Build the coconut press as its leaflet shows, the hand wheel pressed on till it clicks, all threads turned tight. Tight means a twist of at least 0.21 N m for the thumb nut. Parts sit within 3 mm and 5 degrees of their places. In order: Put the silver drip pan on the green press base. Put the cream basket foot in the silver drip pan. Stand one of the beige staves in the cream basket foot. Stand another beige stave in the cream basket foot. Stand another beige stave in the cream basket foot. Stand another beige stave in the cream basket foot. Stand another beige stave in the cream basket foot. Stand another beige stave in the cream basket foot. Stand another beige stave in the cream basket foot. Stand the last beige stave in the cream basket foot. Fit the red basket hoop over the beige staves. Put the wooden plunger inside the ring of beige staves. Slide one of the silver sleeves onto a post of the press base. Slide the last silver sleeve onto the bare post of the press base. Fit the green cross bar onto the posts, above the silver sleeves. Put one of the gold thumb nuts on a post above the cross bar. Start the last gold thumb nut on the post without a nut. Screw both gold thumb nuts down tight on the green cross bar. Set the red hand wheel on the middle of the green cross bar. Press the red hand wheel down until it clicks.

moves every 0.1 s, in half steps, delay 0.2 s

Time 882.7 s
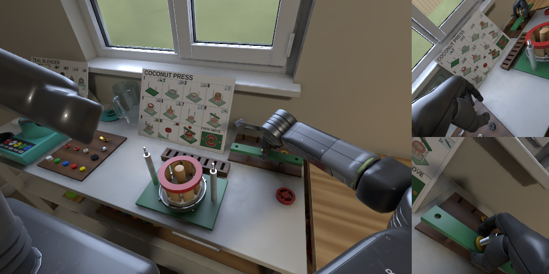C540 R545623370501600501535498594030t515522624i524567625m506567625r490540561l479540555e569565274 L393588367500600500429500429014t515474624i515433626m507457574r490460566l478461559e316575314

R388422454
R384422453r500501497l500501498
R386424453
R385424451498498500500
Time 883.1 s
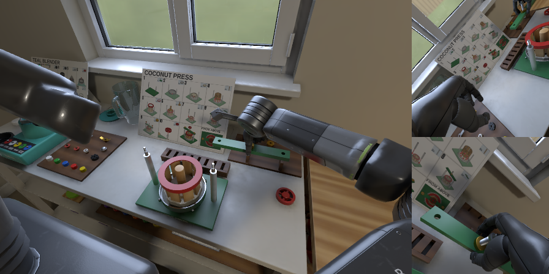C540 R523608361501600502535497594030t515522624i524567625m506567625r491540558l479540553e565555276 L393588366500600500429500429014t515474624i515433626m507457574r490460566l478461559e315575314

R385424451m500487495r499501499l500501499e454436529
R385424451e446432530
R383422451e438432532
R388426452r500502499l500500499e433434528
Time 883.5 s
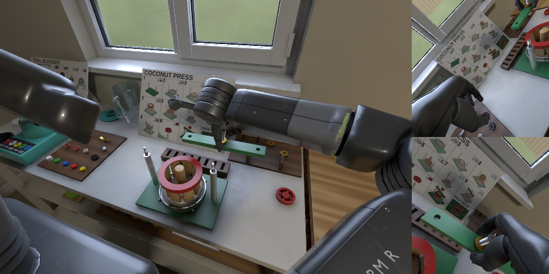C540 R499593351501600502534498594030t515522624i524567625m507567625r490541557l478542552e556543281 L393588366500600500429500429014t515474624i515433626m507457574r490460566l478461559e316575314

R401434458e433442524
R416446464e438452519
R442484474e456472517
R467522483
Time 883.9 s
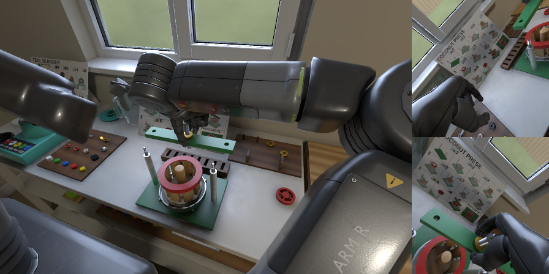C540 R478580343502600502534498594030t515522624i524567625m507567625r490543556l478542551e542530287 L393588366500600500429500429014t515474624i515433626m507457574r490460566l478461559e316575314

R486548490t503527492i498487496
R495550497500498502500
R499532496
hold
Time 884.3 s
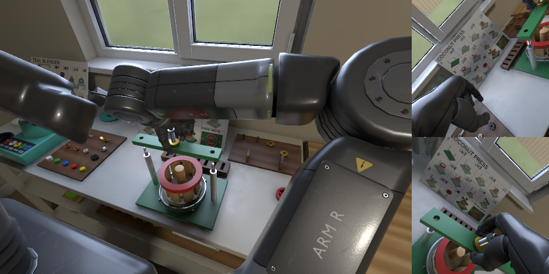C540 R473589341501600501534498594030t515522624i524567625m507567625r490543556l478542551e539531290 L393588367500600500429500429014t515474624i515433626m507457574r490460566l478461559e316575315

hold
R500494498
hold
R504500497503500504500
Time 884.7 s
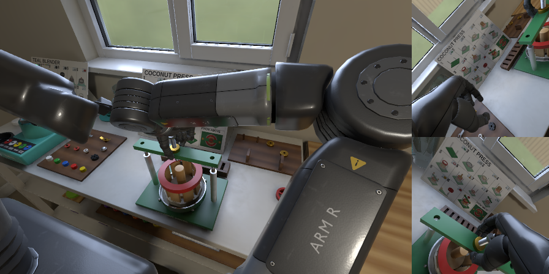C540 R473590341501600502533498594030t515522624i524567625m507567625r490543556l478542551e540532291 L393588366500600501429500429014t515474624i515433626m507457574r490460566l478461559e316575314

R506502497505500505500
R506504497505498505500
R501506496
R502508498
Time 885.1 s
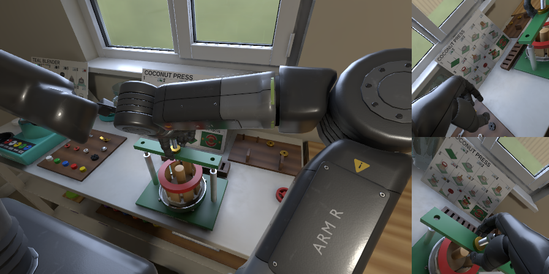C540 R474592341498600504533497594030t515522624i524567625m507567625r490543556l478542551e542533290 L393588366500600500429500429014t515474624i515433626m507457574r490460566l478461559e316575314

R500506498
hold
hold
hold
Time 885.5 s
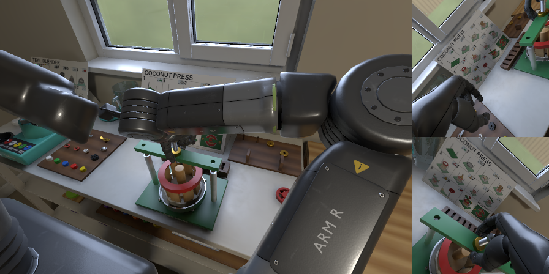C540 R474594341498600504532497595030t515522624i524567625m507567625r490543556l478542551e542534291 L393588366500600500429500429014t515474624i515433626m507457574r490460566l478461559e316575314

hold
R503498495500502500500t504527492
R503500495
R501504496
R502506498
R502508498
